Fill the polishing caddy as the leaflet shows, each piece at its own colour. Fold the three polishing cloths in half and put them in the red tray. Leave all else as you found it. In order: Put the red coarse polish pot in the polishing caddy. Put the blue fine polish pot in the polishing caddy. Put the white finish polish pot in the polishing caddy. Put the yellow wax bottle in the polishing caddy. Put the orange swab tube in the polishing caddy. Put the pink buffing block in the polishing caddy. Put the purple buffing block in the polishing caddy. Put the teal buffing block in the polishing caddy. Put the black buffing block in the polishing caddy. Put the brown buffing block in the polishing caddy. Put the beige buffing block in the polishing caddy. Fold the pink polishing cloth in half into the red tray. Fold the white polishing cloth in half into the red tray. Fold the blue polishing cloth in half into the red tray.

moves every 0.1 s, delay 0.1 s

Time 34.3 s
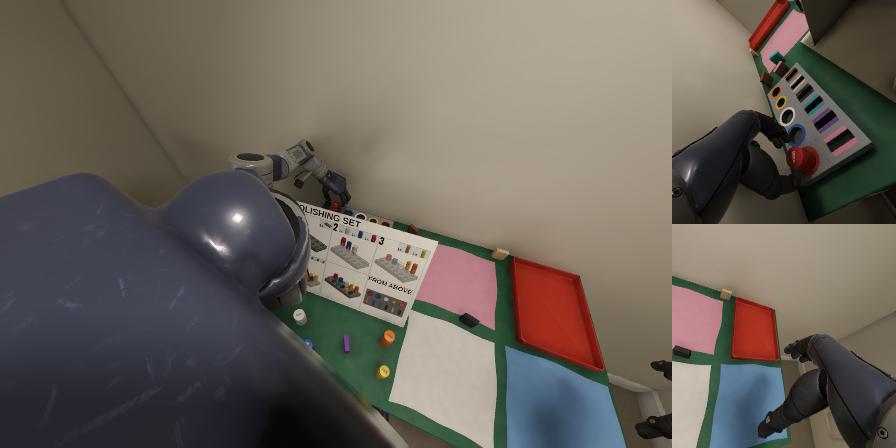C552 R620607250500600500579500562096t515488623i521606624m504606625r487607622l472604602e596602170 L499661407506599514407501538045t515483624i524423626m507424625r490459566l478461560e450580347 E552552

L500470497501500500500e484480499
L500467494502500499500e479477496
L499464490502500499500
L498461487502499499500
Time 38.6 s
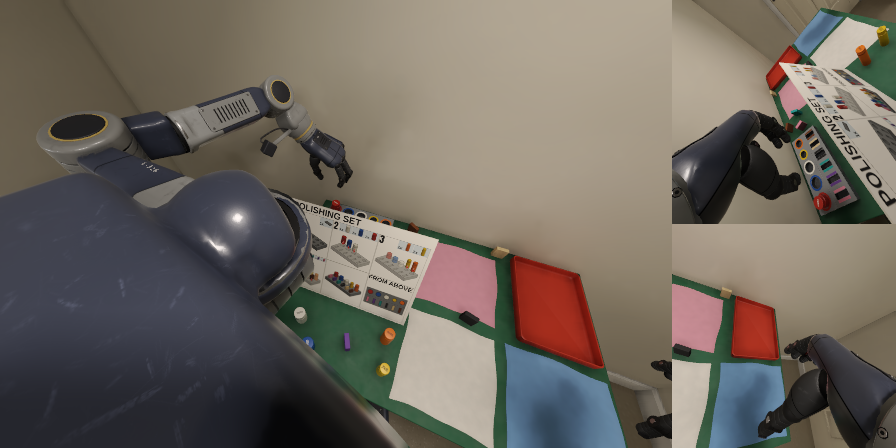C553 R620607250500600499579501562096t515488623i521606624m504606625r487607622l472604602e595601166 L495604370507598519407500537045t515483624i524423626m507424625r490459566l478461560e412548316 E552552

B465471500
B460466500
B456462500
B453459499
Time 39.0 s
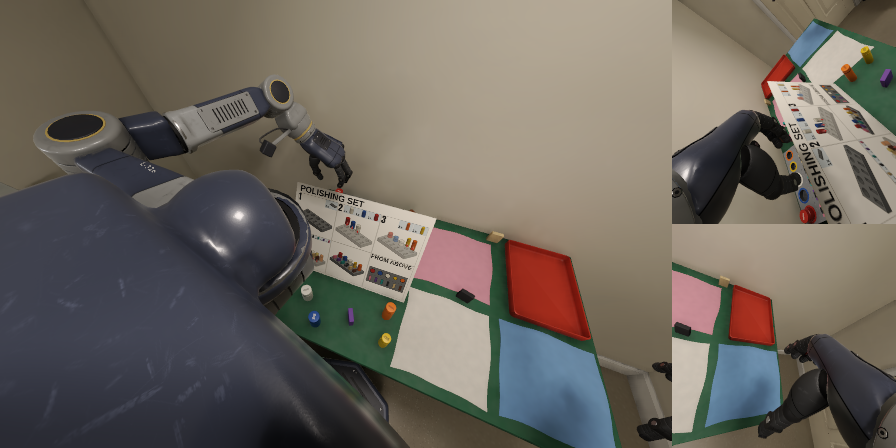C552 R620606250500600500579500562096t515488623i521606624m504606625r487607622l472604602e595602167 L495603370508598519407500537045t515483624i524423626m507424625r490459566l478461560e412548317 E552552

B450457499
B449456500
B450456500
B452458500
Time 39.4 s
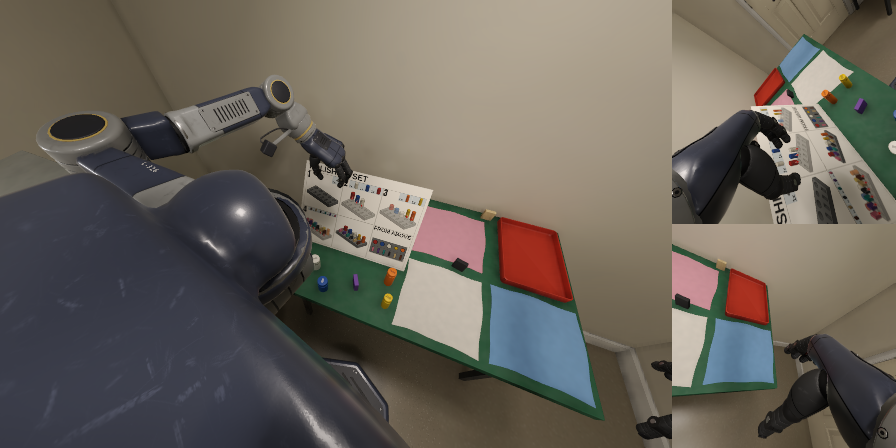C552 R620607250500600500579500562096t515488623i521606624m504606625r487607622l472604602e596601170 L495603371507598519407500537045t515483624i524423626m507424625r490459566l478461560e413549320 E552552

B454460500
B457464500
B463468500
B469473500
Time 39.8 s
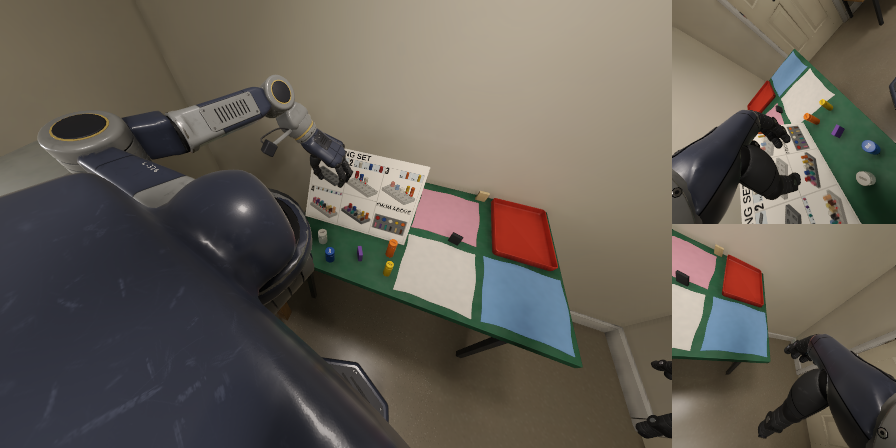C552 R620607251500600500579500562096t515488623i521606624m504606625r487607622l472604602e596601169 L495603371507598519407500537045t515483624i524423626m507424625r490459566l478461560e413549319 E552552

B475479500
B483485499
B491492499
hold
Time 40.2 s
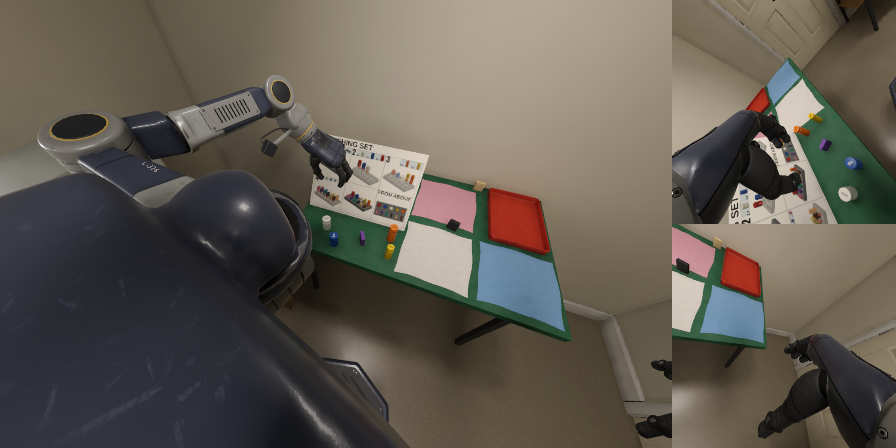C552 R620607251500600500579500562096t515488623i521606624m504606625r487607622l472604602e596602172 L495603371508598520407500537045t515483624i524423626m507424625r490459566l478461560e414549322 E552552

hold
hold
hold
hold
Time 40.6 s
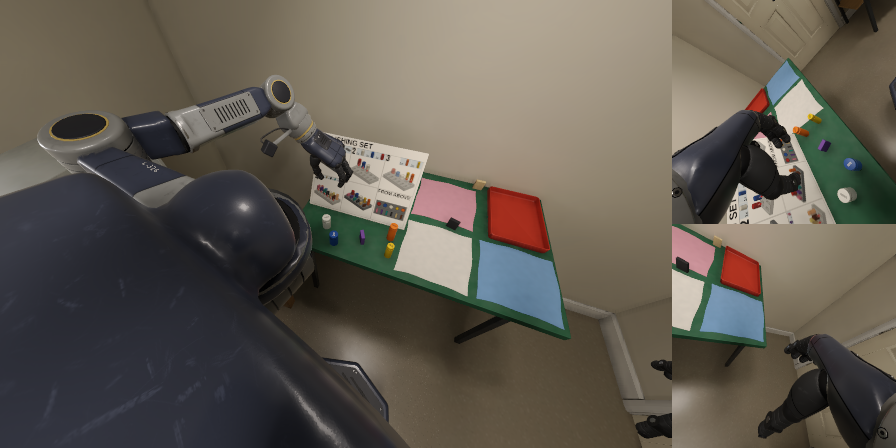C552 R620607250500600500579500562096t515488623i521606624m504606625r487607622l472604602e596601170 L495604371507598519407500537045t515483624i524423626m507424625r490459566l478461560e413549320 E552552

hold
hold
hold
hold
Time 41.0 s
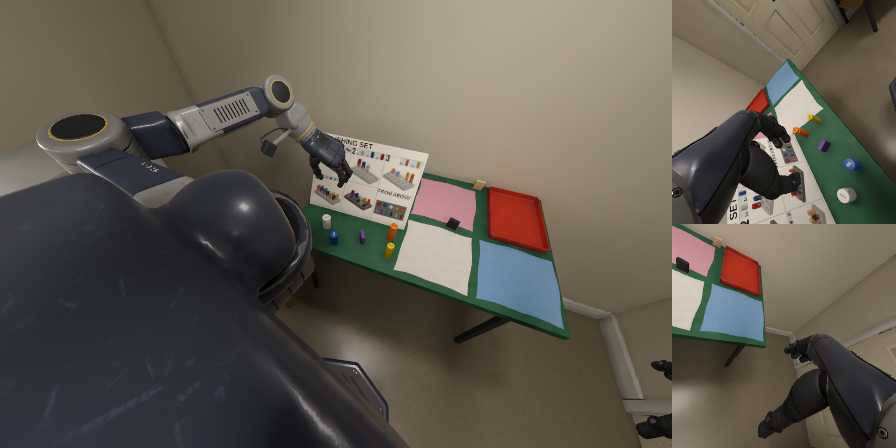C552 R620607251500600500579500562096t515488623i521606624m504606625r487607622l472604602e596601171 L495603371508598519407500537045t515483624i524423626m507424625r490459566l478461560e413549321 E552552

L500509499t500503500i500497499m500497500
L500519498
L500526498i500498500e500512502
L501530499500499500500e501512503
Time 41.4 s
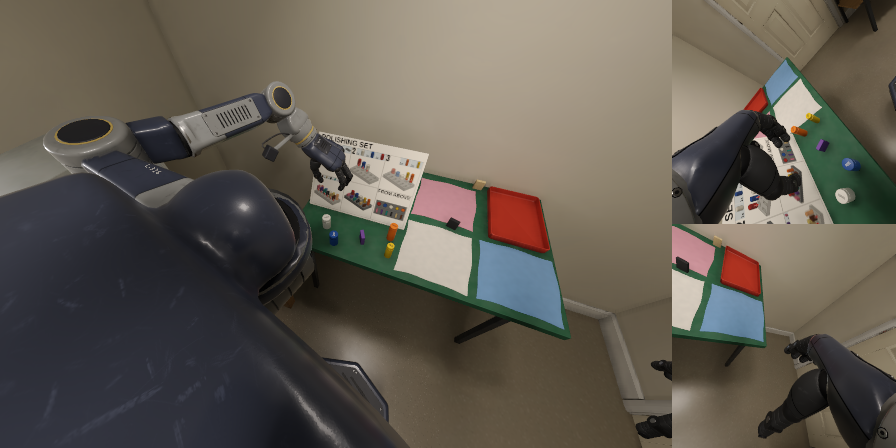C552 R620607250500600500579500562096t515488623i521606624m504606625r487607622l472604602e596602171 L495609371508598519407500537049t515485624i524421625m507421625r490459566l478461560e413552321 E552552

L501535499e501518504
L501538499e501521503
L501542499501499500500e502521503
L500544499e503525502
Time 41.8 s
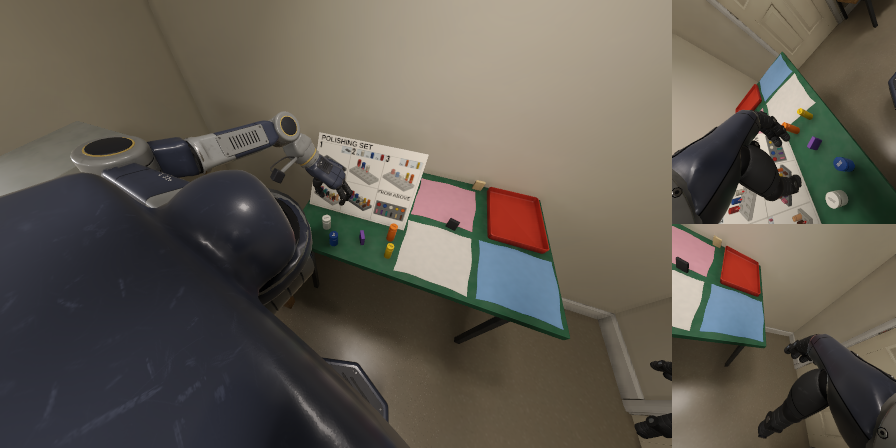C552 R620607250500600500579500562096t515488623i521606624m504606625r487607622l472604602e596602171 L496623371507598519407500536050t515486624i524421626m507421625r490459566l478461560e414559322 E552552

L501542499500499500500e504523503
L501540499e505522503
L501536499e505522502
L501530499501499500500e505519501
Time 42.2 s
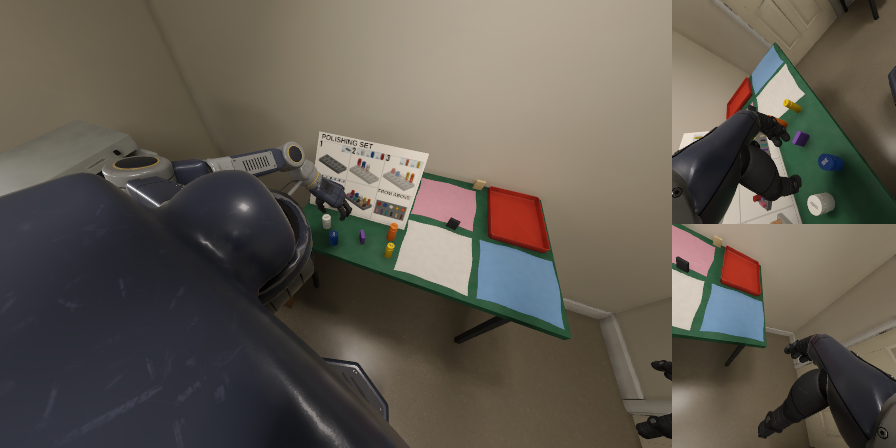C552 R620606250500600500579500562096t515488623i521606624m504606625r487607622l472604602e596601171 L496644371507598519406500535050t515486624i524421626m507421625r490459566l478461560e416571324 E552552

L500527499e505516501
L500522499e505514501
L500512499e503508501
Le501502501
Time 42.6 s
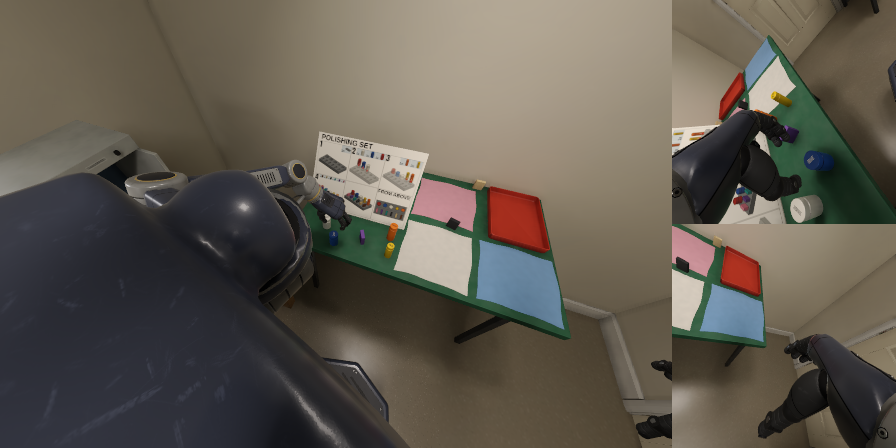C552 R620607250500600500579500562096t515488623i521606624m504606625r487607622l472604602e596602171 L497655371507598520406500534050t515486624i524421626m507421625r490459566l478461560e418577324 E552552

L500499499
hold
L500500499
L500505499
L499511499
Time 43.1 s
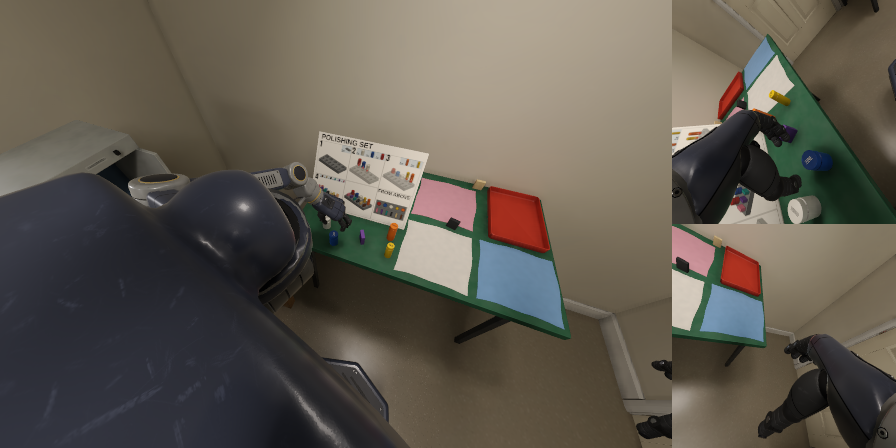C552 R620606250500600500579500562096t515488623i521606624m504606625r487607622l472604602e596601171 L497656371507598520406500534050t515486624i524421626m507421625r490459566l478461560e418578324 E552552

L499516499500500499500
L499518499e505512500
L499520498e505510501
L500520498
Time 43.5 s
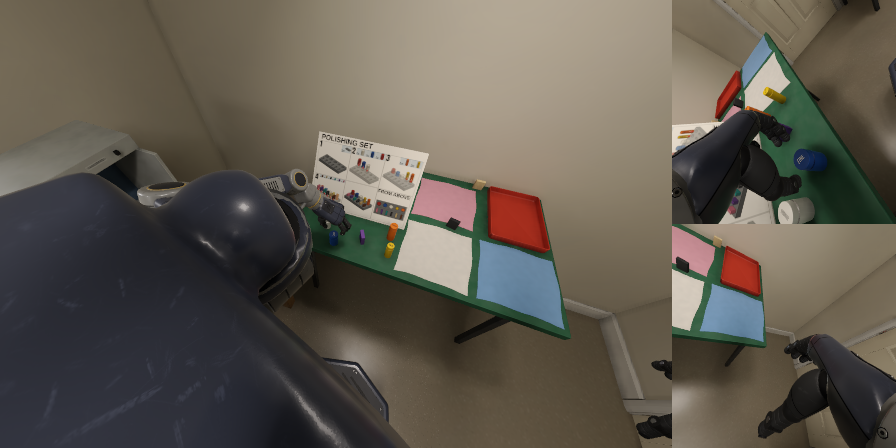C552 R620607250500600500579500562096t515488623i521606624m504606625r487607622l472604602e596601171 L497663371508598520406500534050t515486624i524421626m507421625r490459566l478461560e420583324 E552552

L500517499500499500500
L499513499
L499507499
hold
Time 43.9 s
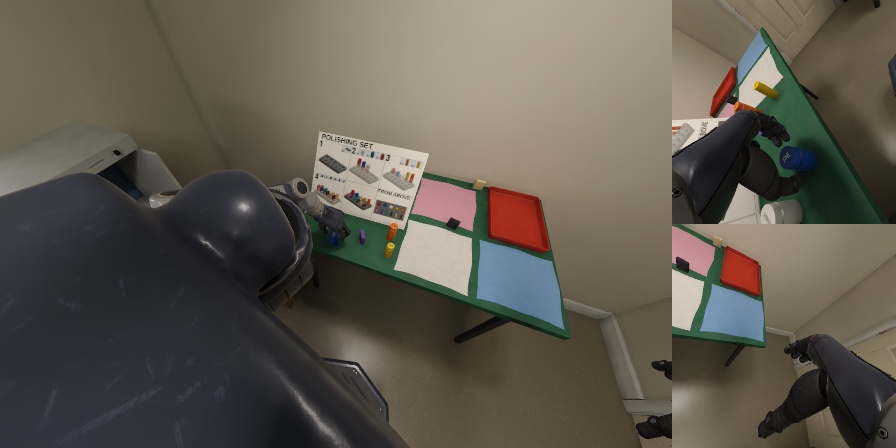C552 R620606250500600500579500562096t515488623i521606624m504606625r487607622l472604602e596601171 L497670371507598519406501533050t515486624i524421626m507421625r490459566l478461560e421586323 E552552

hold
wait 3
L500498500
hold
hold
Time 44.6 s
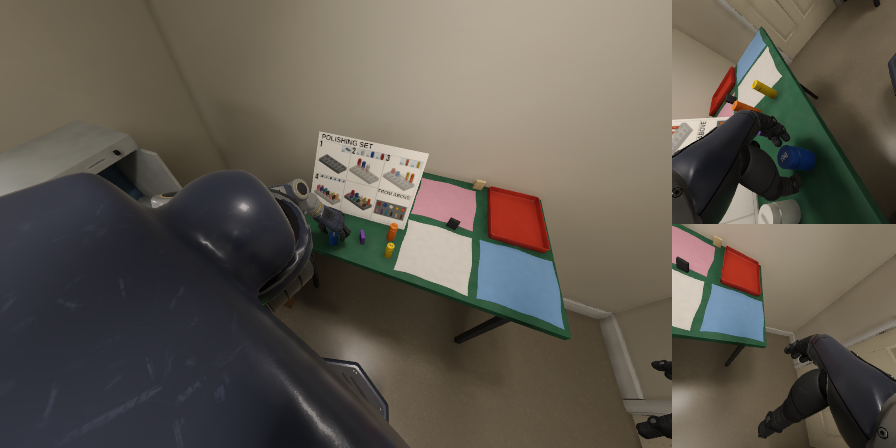C552 R620606250500600500579500562096t515488623i521606624m504606625r487607622l472604602e596601171 L497670371507598519406500533050t515486624i524421626m507421625r490459566l478461560e421587323 E552552

hold
Lt500494500i500505500m500505500
hold
Li500506500
Lt500496500i500506500m500505500
Lt500496500i500506500
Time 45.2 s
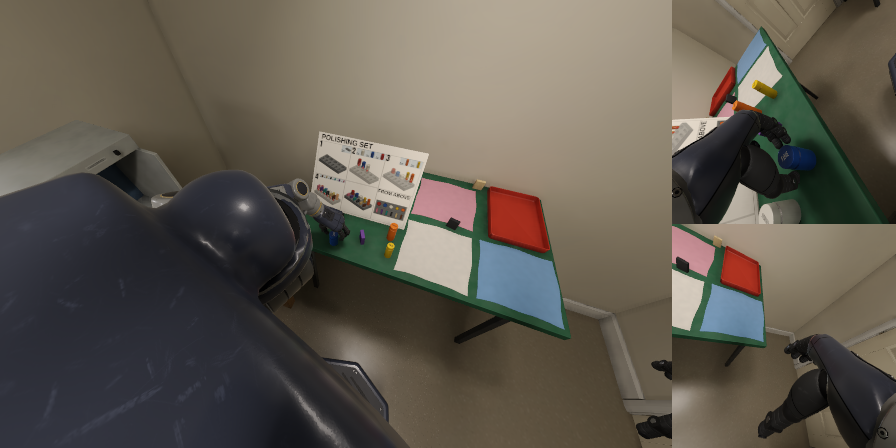C552 R620606250500600500579500562096t515488623i521606624m504606625r487607622l472604602e596601171 L497670371507598519406500533040t515481624i524426626m507425625r490459566l478461560e421587323 E552552

Li500506500m500504500
Lt500496500i500506500m500505500
Lt500496500i500506500
Lt500501500i500501499m500505500
